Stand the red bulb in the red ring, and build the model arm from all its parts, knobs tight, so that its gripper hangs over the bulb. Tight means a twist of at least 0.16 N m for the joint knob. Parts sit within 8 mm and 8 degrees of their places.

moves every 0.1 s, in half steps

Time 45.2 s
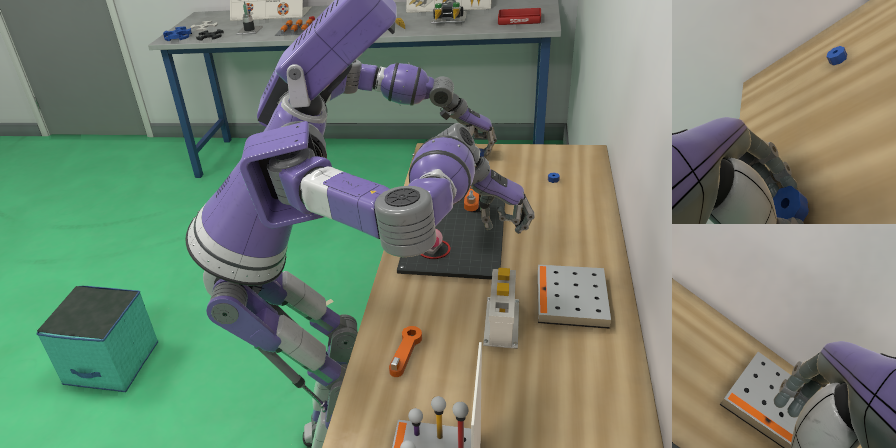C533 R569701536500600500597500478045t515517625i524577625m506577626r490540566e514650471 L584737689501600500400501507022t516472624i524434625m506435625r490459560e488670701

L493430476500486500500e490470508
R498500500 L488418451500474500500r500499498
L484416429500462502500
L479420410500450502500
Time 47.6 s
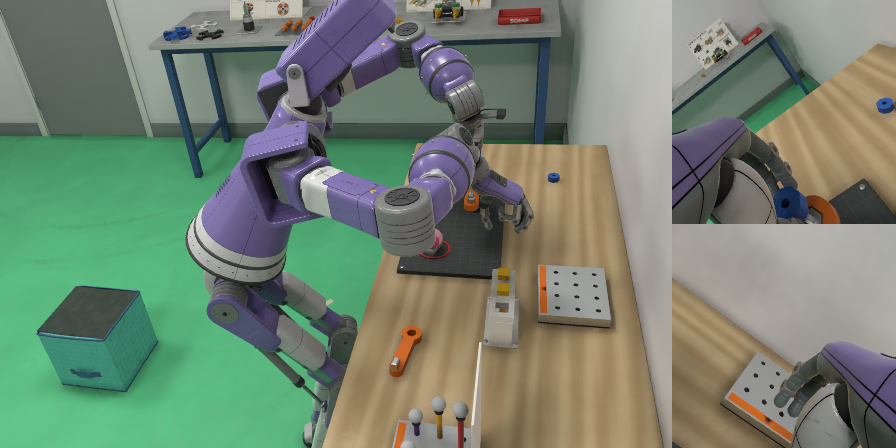C533 R568701535500600500597500478045t515517625i524577625m506577626r490540566e514650471 L567700616500600502475502403022t516472624i524434625m506435625r490458556e533639657

Re500504500 L503516495e502492490
L502514498e502494492
L500516502e501496494
L500510500e499490496
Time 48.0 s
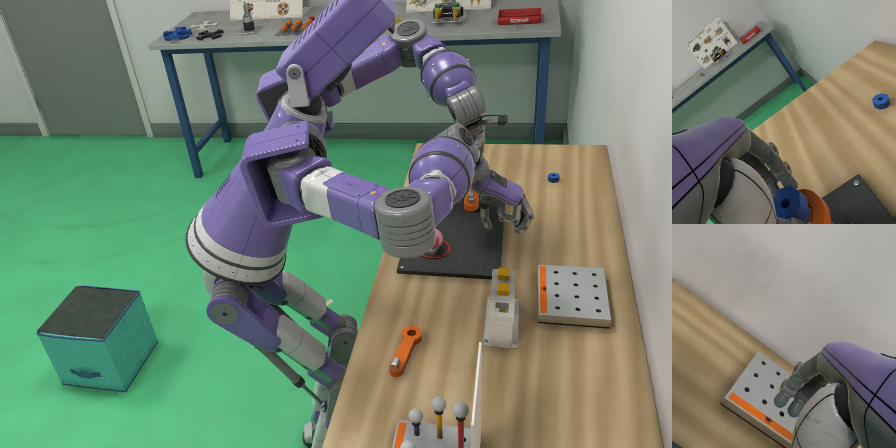C533 R568701536500600500597500478045t515517625i524577625m506577626r490540566e514650471 L568703615499600502475502403022t516472624i524434625m506435625r490458556e534638656

L500508500
hold
L500498500
hold
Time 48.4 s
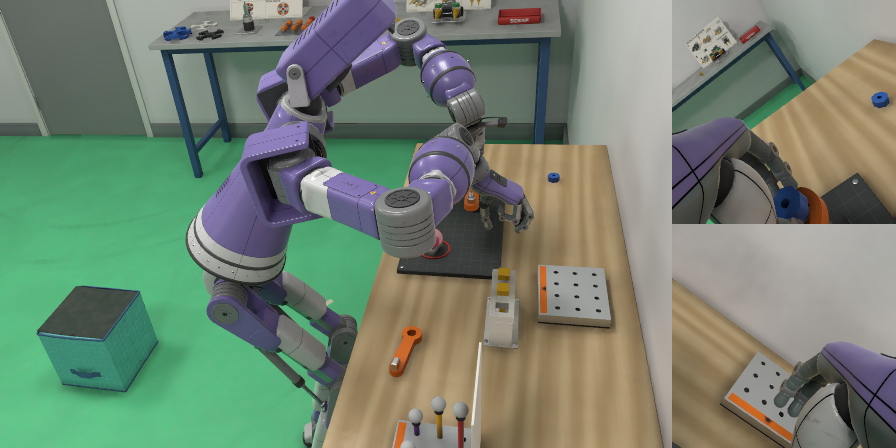C533 R568701536500600500597500478045t515517625i524577625m506577626r490540566e514650471 L568704615500600502475502403022t516472624i524434625m506435625r490458556e534637655

L500500500t503471489i497516495m499514494r500499500
L500506500t504464484i496520493m499518492e501498496
L500510500500508500500t504463483i497521492m499519491e496484497
L500508500500544500500t504462482i497522492e487476514
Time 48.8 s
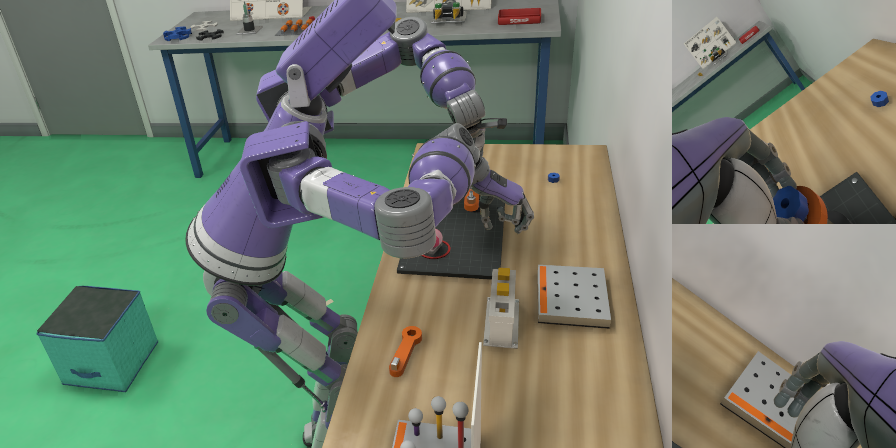C533 R568701536500600500597500478045t515517625i524577625m506577626r490540566e514650471 L568705615500600502475502403022t516471624i523434625m506435625r490457556e534636655

L500502500500584502500e472474545
L500502502499604504500
L500502502499610504500m500519491
L500502502500608502500
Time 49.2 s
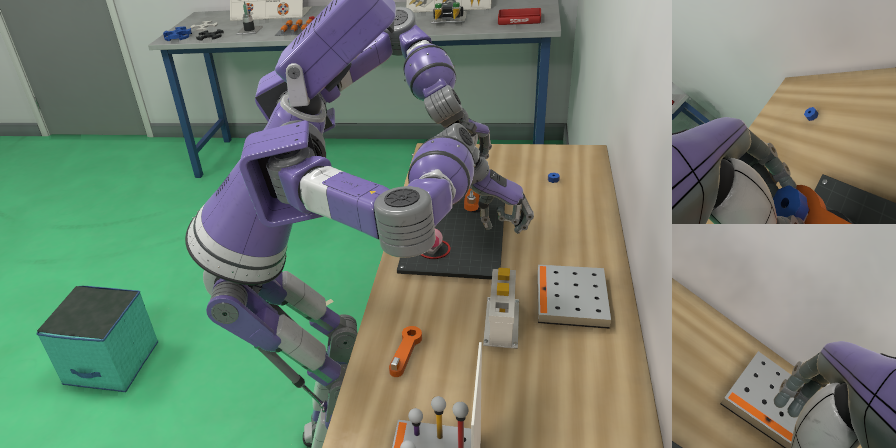C533 R568701536500600500597500478045t515517625i524577625m506577626r490540566e514650471 L568705615499600503426501433021t516471624i523434625m506435625r490457556e526633667

L500502500500610502500
L500502500499610504500
L500502500499608504500e432516574
L500502500497600504500
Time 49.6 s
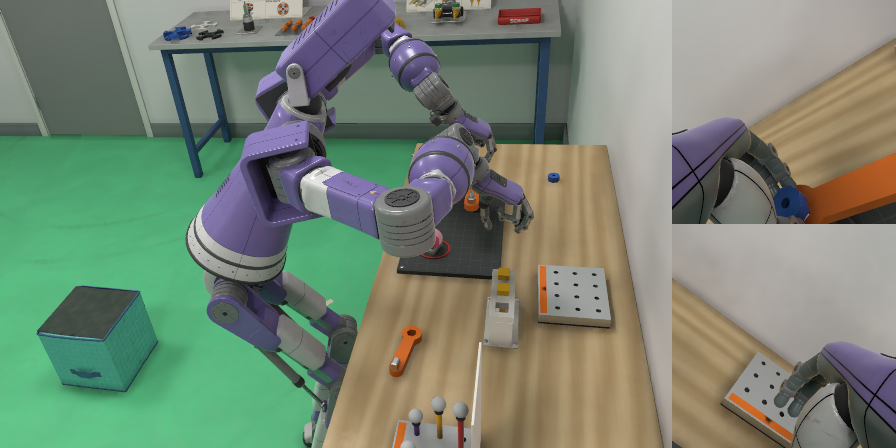C533 R568701536500600500597500478045t515517625i524577625m506577626r490540566e514650471 L568705616500600503401499516022t516471624i523434625m507435625r490457556e513636685

L498502500497588504500
L498502500499584504500
L498502500500580502500e493502505
L500502498500576502500
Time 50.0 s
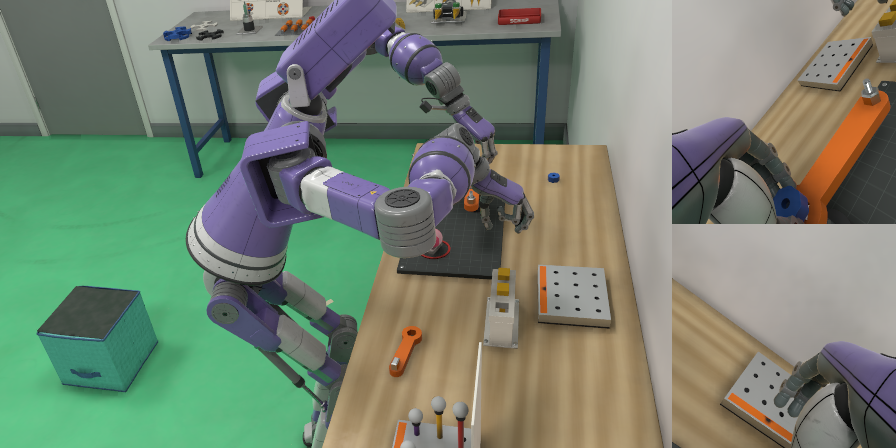C533 R568701536500600500597500478045t515517625i524577625m506577626r490540566e514650471 L568705616500600503428498569022t516471624i523434625m507435625r490457556e508638690

L500502498500578502500
L500502498499582504500
L500502498499586504500e537530477
L500502498502596502500t502462482
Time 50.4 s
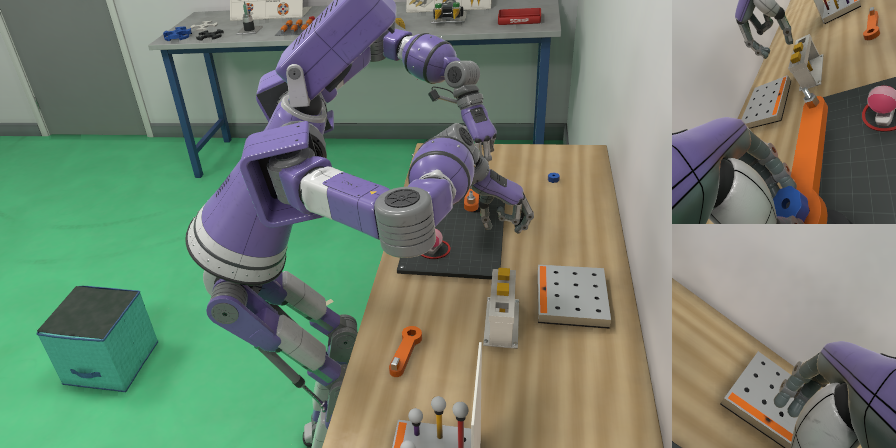C533 R568701536500600500597500478045t515517625i524577625m506577626r490540566e514650471 L568706616500600502470498595022t516472624i523434625m507435625r490457556e512644688

L500502498502604502500
L500502498501610504500e569522432
L500502498501612504500
L500502498502610502500e565504413
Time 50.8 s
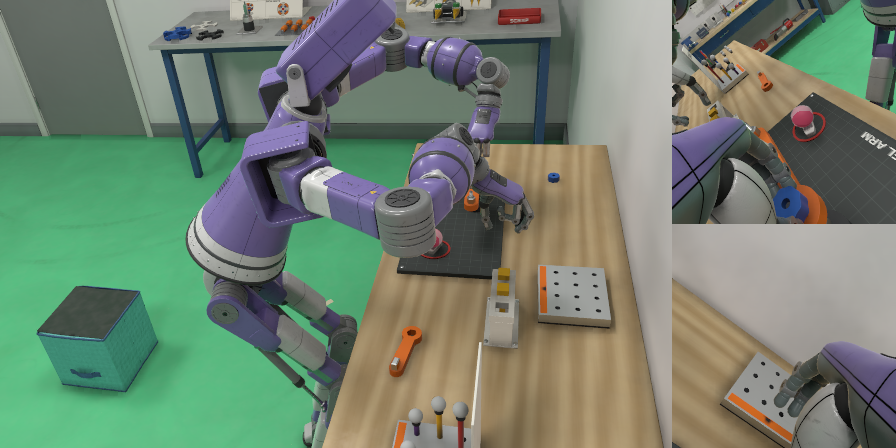C533 R568701536500600500597500478045t515517625i524577625m506577626r490540566e514650471 L569706615500600501549499587022t515472624i523434625m507435625r490457556e525648676

L498502498502612502500
L498502498504612501500
L500502498504612501500t502468487i498517494m499515493e542500415
L500502498504612503500t500487497i499507498m499506498e530484420
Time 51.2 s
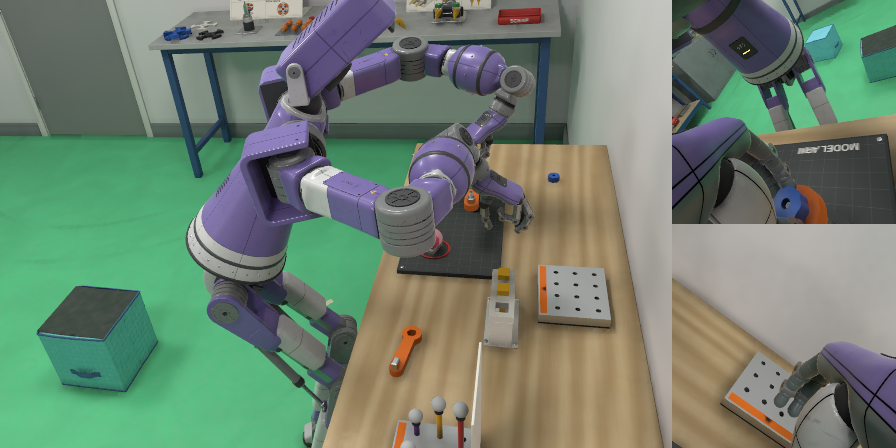C533 R568701536500600500597500478045t515517625i524577625m506577626r490540566e514650471 L568706615501600501593499536022t515472624i523434625m507435625r490457556e535649658

L500502500504608503500t500501500i500499500m500499500e522472431
L500502500504570501500i500499500
L500500500504534499500t499501500i500498500m501498500
L502498502t499502500i500498500m500497500
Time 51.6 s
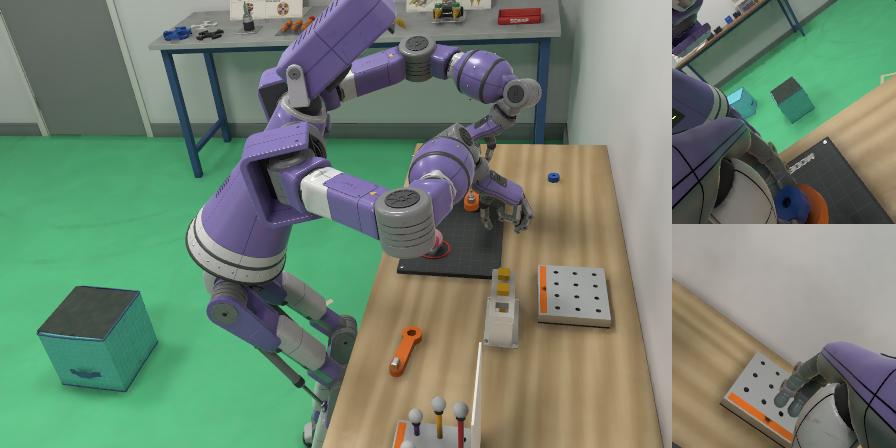C533 R568701535500600500597500478045t515517625i524577625m506577626r490540566e514650471 L568706615500600501597501475026t516474624i523432625m507434625r490457556e537646649

L502494502502498500500t499505500i500495500m500494500r500501501
L502494502500460500500t499507500i500493500m500492500r500502505
L500496500500418498500i500495500m500494500r500501505e488504538
L501500504501394496500t500503500i500499500m499497500r500501505
